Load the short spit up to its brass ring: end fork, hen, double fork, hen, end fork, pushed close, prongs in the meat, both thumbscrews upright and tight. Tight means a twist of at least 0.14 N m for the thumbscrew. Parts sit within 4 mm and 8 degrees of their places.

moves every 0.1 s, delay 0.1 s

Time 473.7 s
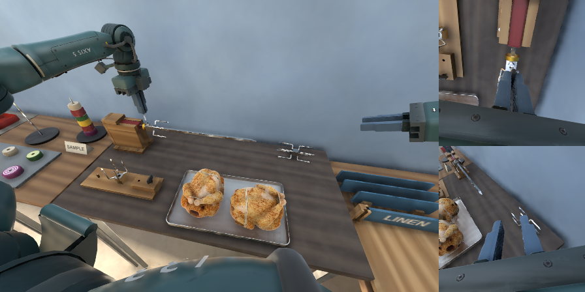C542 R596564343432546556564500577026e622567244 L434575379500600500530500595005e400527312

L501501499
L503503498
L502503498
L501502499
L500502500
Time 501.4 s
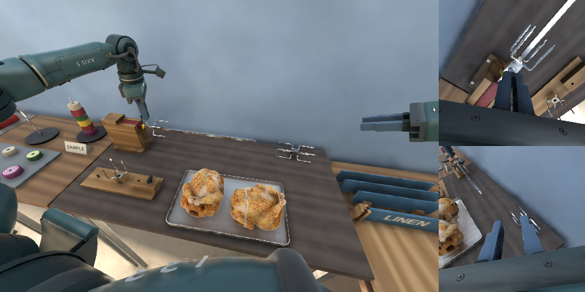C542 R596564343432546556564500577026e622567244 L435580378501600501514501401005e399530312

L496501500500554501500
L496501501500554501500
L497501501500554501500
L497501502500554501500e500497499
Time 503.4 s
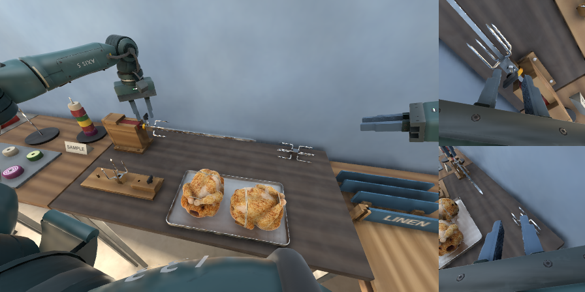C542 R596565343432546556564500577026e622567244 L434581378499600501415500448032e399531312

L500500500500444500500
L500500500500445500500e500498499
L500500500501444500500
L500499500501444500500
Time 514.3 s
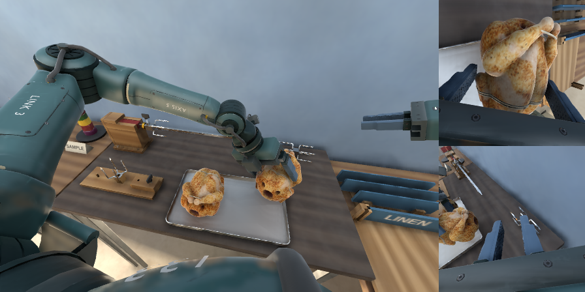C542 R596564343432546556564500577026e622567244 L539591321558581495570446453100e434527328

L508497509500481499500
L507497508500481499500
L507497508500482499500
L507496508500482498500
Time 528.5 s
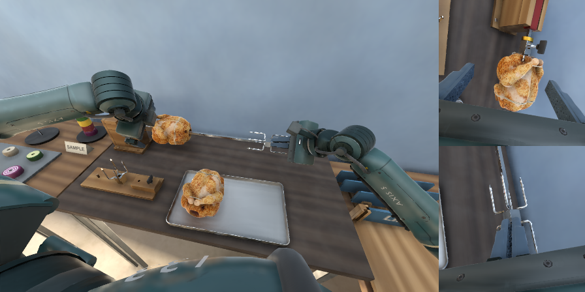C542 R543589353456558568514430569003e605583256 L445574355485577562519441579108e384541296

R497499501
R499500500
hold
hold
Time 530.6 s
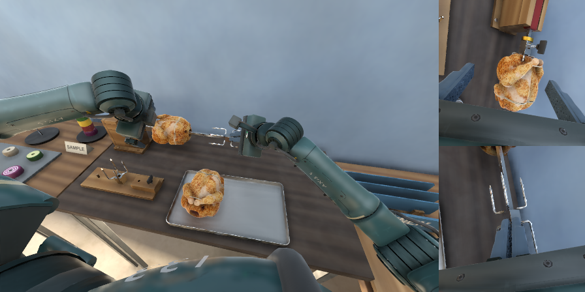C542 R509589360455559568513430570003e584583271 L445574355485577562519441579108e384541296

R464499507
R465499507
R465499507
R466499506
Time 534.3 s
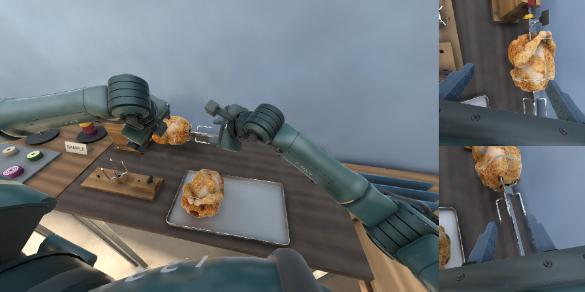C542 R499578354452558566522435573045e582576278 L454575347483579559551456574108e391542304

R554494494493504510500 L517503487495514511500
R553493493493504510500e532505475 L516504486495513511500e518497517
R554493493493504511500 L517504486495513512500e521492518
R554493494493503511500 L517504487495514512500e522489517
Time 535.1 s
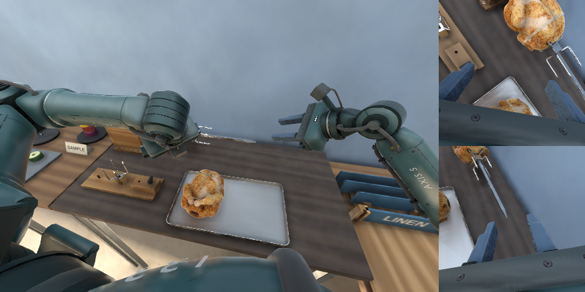C542 R545572348442555560547462580045e608578257 L469578335478580556586489549108e408538319

R554492494493504510500 L517507487495514512500e526485513
R553493494493503510500 L516508487495514511500e529485510
R553493494493503510500 L517509487495514511500e530485510
R553493493493504510500 L517509486496513511500e534484509
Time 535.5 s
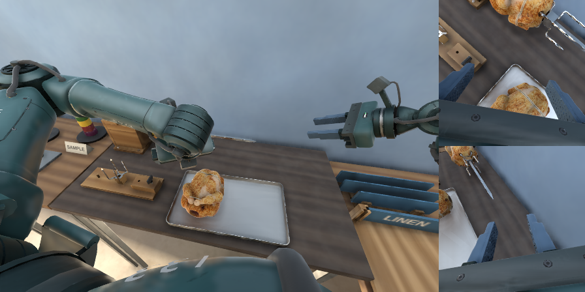C542 R568569346437552558556478580045e616575248 L476581330475580555595508531108e419531324

R551492494494504510500 L517509486495513511500e535483507
R546494495494503509500 L517510487495514512500e535485506
R536495496495503507500 L517511487495514512500e537486504
R524497497497502504500 L517512486495514511500e539486501
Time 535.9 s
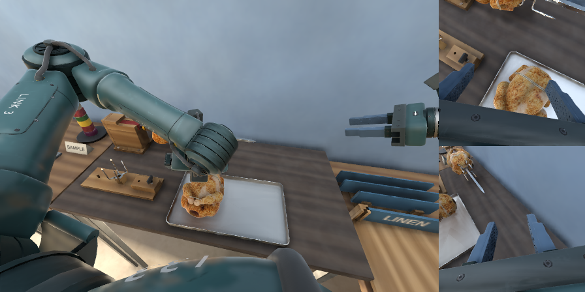C542 R590566343433547557562495578045e619572244 L483585324472579555596527510108e434525328

R513498498498501502500 L517512487495513511500e538486499
R505499500 L516512487495513511500e538486497
L516512487495513511500e538488495
R500501500 L515511489496512510500e534493495
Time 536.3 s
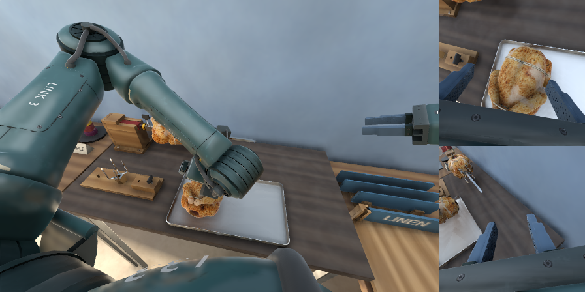C542 R597565342432546557564500577045e621570244 L490591318469578555590543489108e451519328

L512509491497509507500e525497496
R500500500 L507506494498506504500e515496497
L503503497499503502500e510494496
L502501499499501501500e506492496
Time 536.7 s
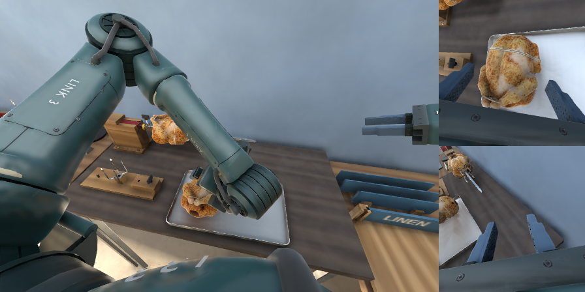C542 R597565342432547556564500577045e621571244 L495594314468577556582552475108e462516326

Le503493497
hold
hold
hold
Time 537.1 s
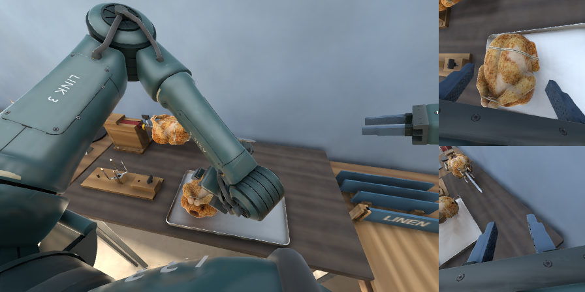C542 R597565342432547557564500577045e621571244 L496595314468577555581553474108e464514324

L499503502
L498505504
L495510507
L493514510
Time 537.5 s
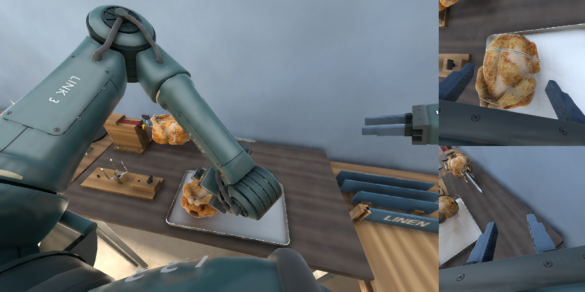C542 R597565342432547557564500577045e621571244 L495596315468577555581553474108e463514325

L492518512
L492518513500501501500
L494516511
L495512508500500500500
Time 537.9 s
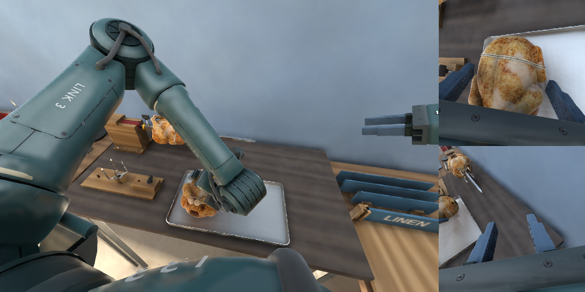C542 R597565342432547557564500577045e621571244 L492604320468577555580553473108e461518327

L496507505
L498505503
hold
hold
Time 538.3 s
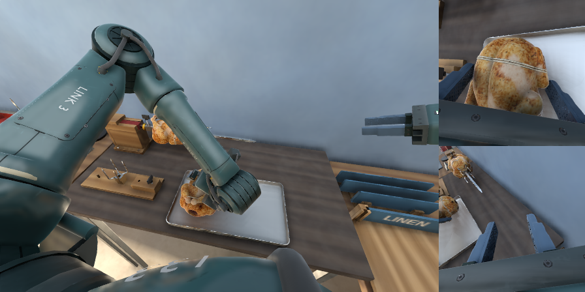C542 R597565342432547557564500577045e621571244 L490606322467576556580554474109e460520327

L502502501499500499481
hold
hold
L502503500499501498500
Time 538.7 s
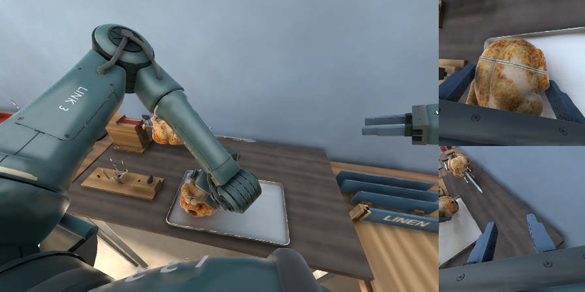C542 R597565342432547557564500577045e621571244 L490606322466576555580554474104e460520327

hold
hold
L501497500499500499500
L501490500500500500500
L501479501500501500500
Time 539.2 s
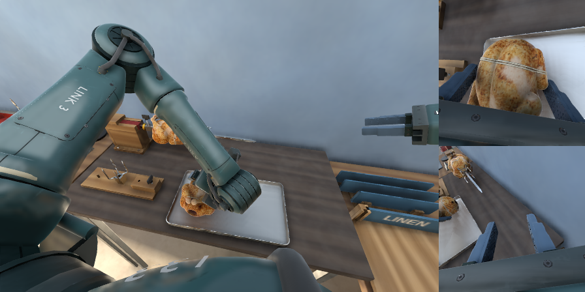C542 R597565342432547557564500577045e621571244 L490606322466576555580555474100e460520327

L503472501501502500500
L510472502501506501500
L516476505501509501500
L523484508501513501500e505487495
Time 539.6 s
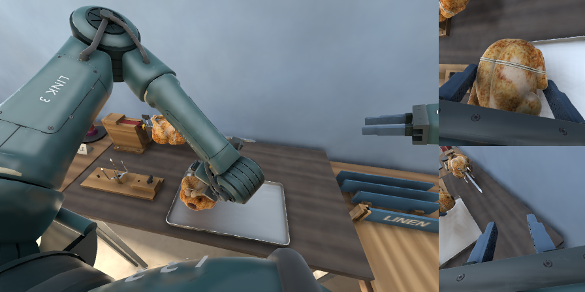C542 R597565342432547557564500577045e621570244 L492596323469576557579554470100e457514326

L527492510501517501500e507491496
L529496510501518501500e508495497
L530497510500518500500e506497497
L530496510500518500500e505497497
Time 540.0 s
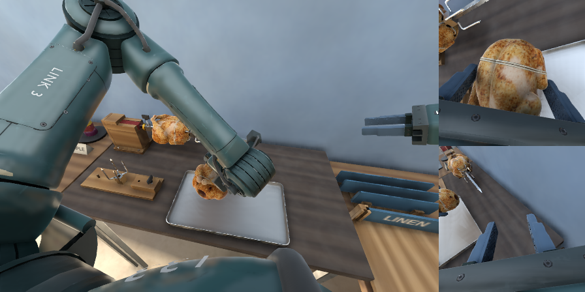C542 R597565342432547556564500577045e621571244 L503593327482575563569555454100e459510324

L530496510501519501500e504497498
L530496510501519501500e503499499
L530496509501518500500e503499499
L530496509501518500500e502499499
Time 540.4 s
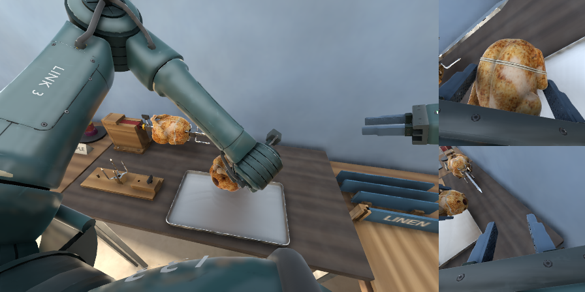C542 R597565342432547556564500577045e621570244 L516592331500575566554556437100e460510323

L529496508501518500500e502499499
L529496508501518500500e501500499
L529496508501518501500e501500500
L530497508501518501500e502501500
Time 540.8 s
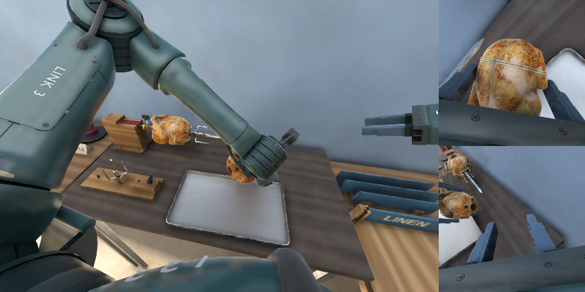C542 R597565342432547557564500577045e621571244 L529591335518574564535556425100e461510323

L530496509501518500500e502501500
L529496508501519500500e501502500
L529495508501519500500e502502500
L529496507500518500500e504502500
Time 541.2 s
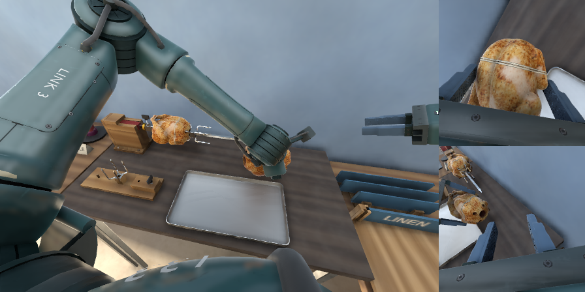C542 R597565342432547556564500577045e620571244 L542591339534574558513557419100e461511324

L528497508500518500500e505502500
L523497511501516500500e504502500
L517496513501513500500e502502500
L510496516501510500500e499501500
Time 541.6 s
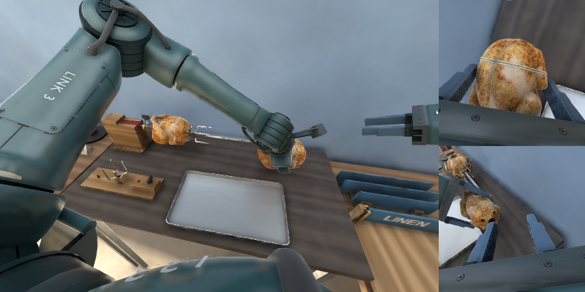C542 R597566342432547556564500577045e620571244 L553590343548574547491557419100e463512324

L503497517501506500500e497501501
L497497514e496500501
L496497509e497498500
L497497505
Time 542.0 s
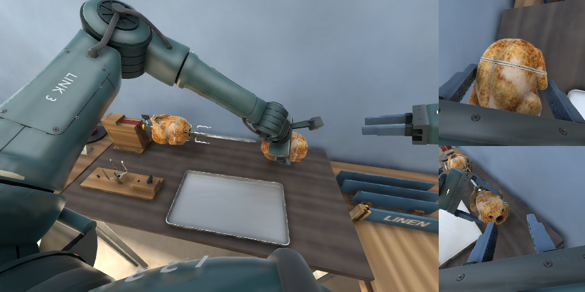C542 R597565342432547556564500577045e621570244 L556590350552574542483558420100e462513324

L498497503
hold
hold
hold
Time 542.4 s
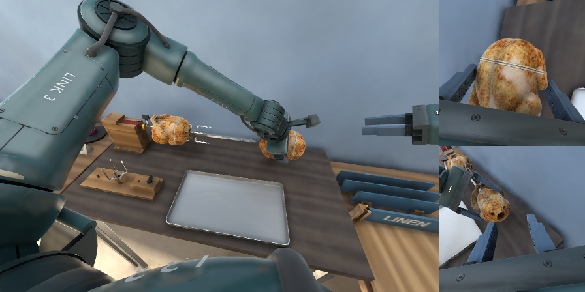C542 R597565342432547556564500577045e621571244 L555590352552574543483558420100e461512324

L498498499502500500500
L495498500
L490498501503500500500
L485498502503499500500
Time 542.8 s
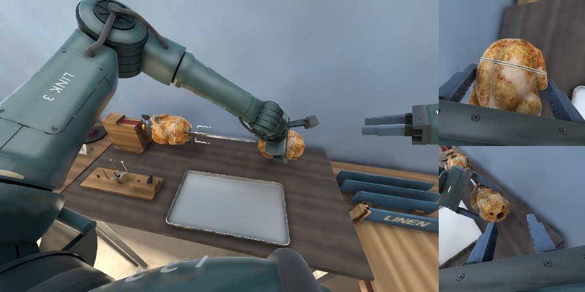C542 R597565342432547556564500577045e620571244 L554590352552573544483559421100e460512324

L481498502503499500500
L479498504
L477498504
L474498505e471507503
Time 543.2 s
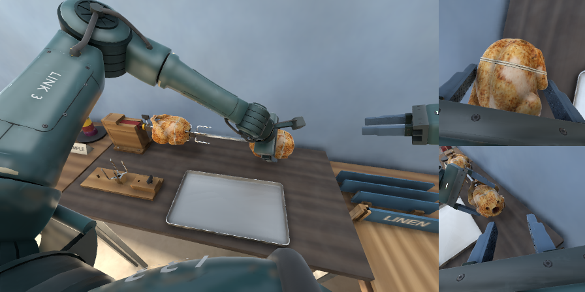C542 R597565342432547556564500577045e620571244 L546590353552572546484561423100e454513325

L471498505
L468498506e463508500
L465498507e460510498
L463498507
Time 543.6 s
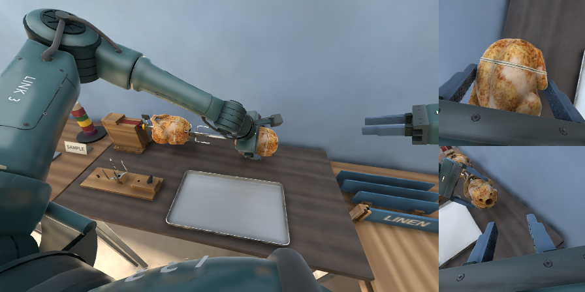C542 R597565342432547556564500577045e620570244 L533590356552572546484561423100e440515326

L462498507e458511493
L463498507e459513491
L462499507e458514488
L463498507e462511486
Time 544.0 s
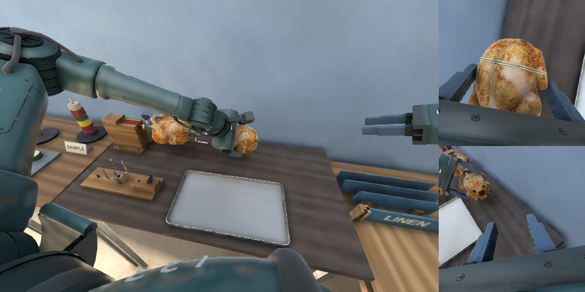C542 R597565342432547556564500577045e621570244 L517590359552572546484561423100e422520323

L467498506
L471498506
L478498504e480509489
L484498503
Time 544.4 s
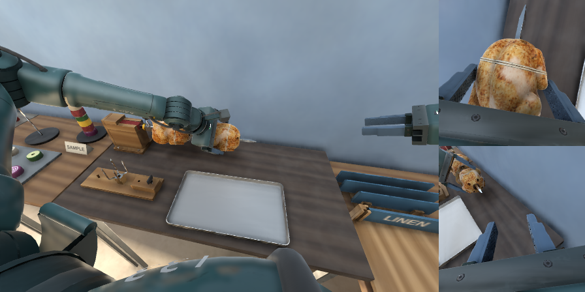C542 R597565342432547556564500577045e620571244 L503590362552572546484561423100e408524317

L490498502
L495498501
L495498501
hold
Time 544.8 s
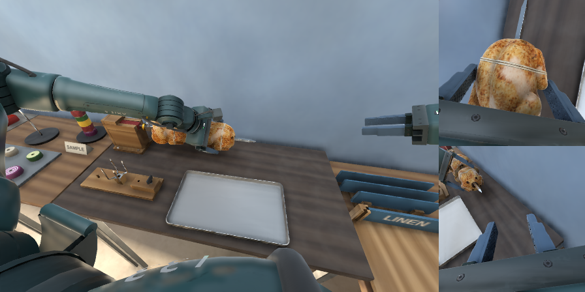C542 R597565342432547556564500577045e620571244 L500590362552572546484561423100e404526315

hold
hold
L499498499501500500500
hold
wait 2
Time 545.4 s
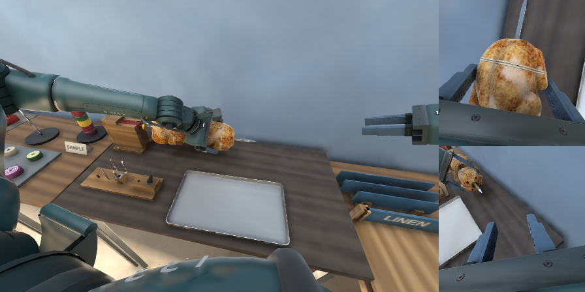C542 R597565342432547556564500577045e620571244 L500590362553571546484562423100e403526315

L499498499
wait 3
L499498499501500500510
L500500499500500500508
L499501499
hold
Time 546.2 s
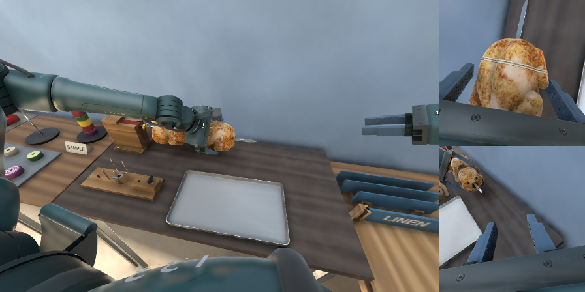C542 R597565342432547557564500577045e621571244 L500589362553571546484562423108e403526315

hold
L499498498
L496495496
L490488492
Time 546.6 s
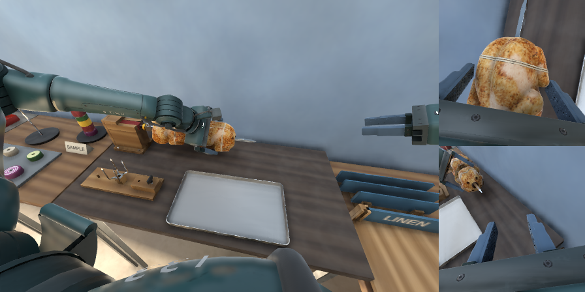C542 R597565342432547556564500577045e621571244 L499589362553571546484562423108e403526315

L484481487499500500472
L477477483498499499500
L472478481497497497500
L465484481496495494500
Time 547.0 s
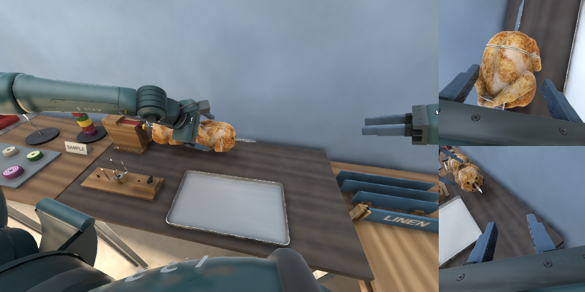C542 R597565342432547556564500577045e620571244 L491581356553571546485561422089e395526308

L459491482494494491500
L456498483492493489500
L454501484491492489500
L453504484491491489500
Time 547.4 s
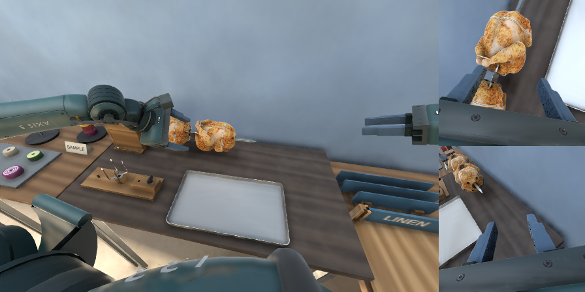C542 R597565342432547556564500577045e621571244 L474577348558568544501554416080e379537288

L453506484491491488500
L453508484491491488500
L453510485491491489500
L453512485492491489500
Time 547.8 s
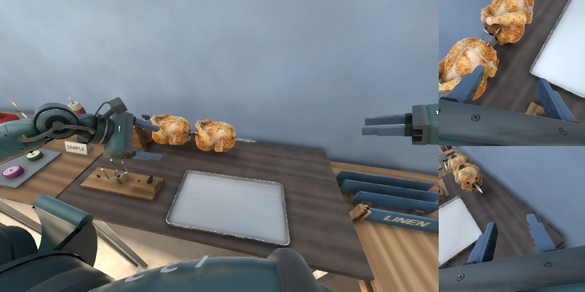C542 R597565342432547556564500577045e621571244 L454580342564563544521541411080e372552262

L453513485492492489500e508524452
L453514485491492488500e511523457
L455515485491492489500e511517464
L456517485492492489500e511513469
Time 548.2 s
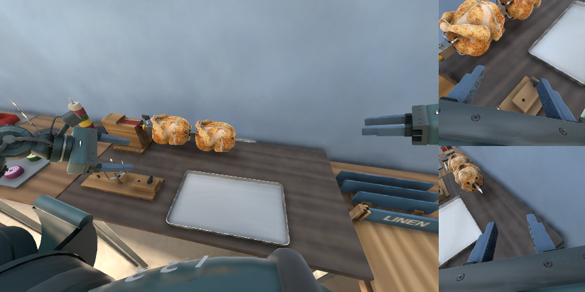C542 R597565342432547556564500577045e621571244 L434586335569557545538524411080e375563241

L456518486492492489500e511512475
L458518487492492490500e510510481
L464517488493493492500e506503486
L473513491495495494500e501495491
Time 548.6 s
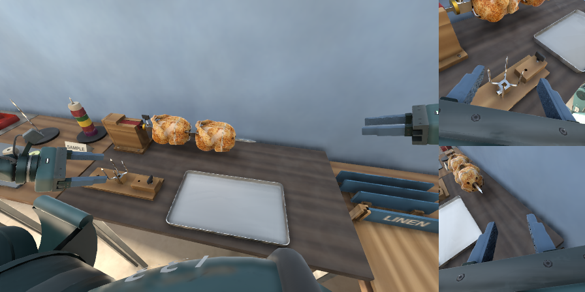C542 R597565342432547557564500577045e621571244 L416593329572551547550508414080e380568229

L483509495496497496500e499494495
L491505498498498498500e499496499
L496502499e499497499
hold
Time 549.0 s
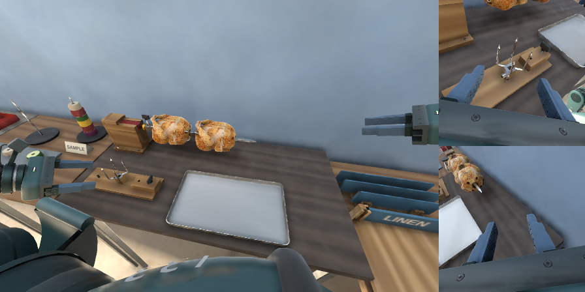C542 R597565342432547557564500577045e621571244 L409596327573549548554501416080e380566227

L500500500
hold
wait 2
L503502502
L506504504
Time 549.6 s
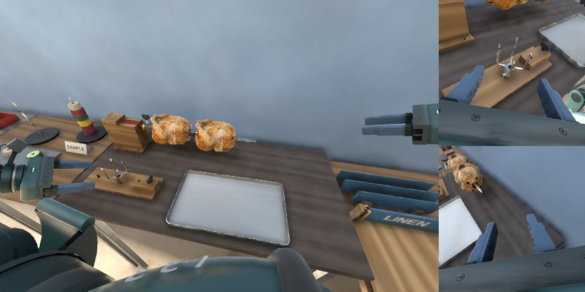C542 R597565342432547557564500577045e621570244 L409596327573549548555501416080e380566227

L512508508
L517511511
L520514514
L521515514500500500490
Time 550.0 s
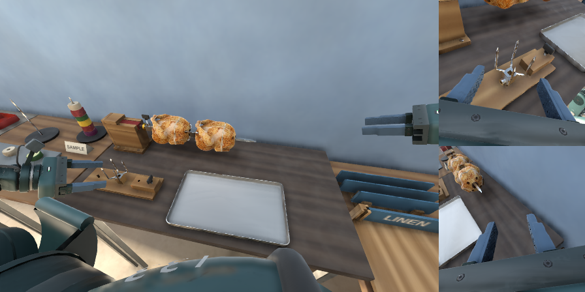C542 R597565342432547557564500577045e621570244 L415600331573549548554501416080e379566229

L518513512
L513509508
L508505505
L504503503e501503503
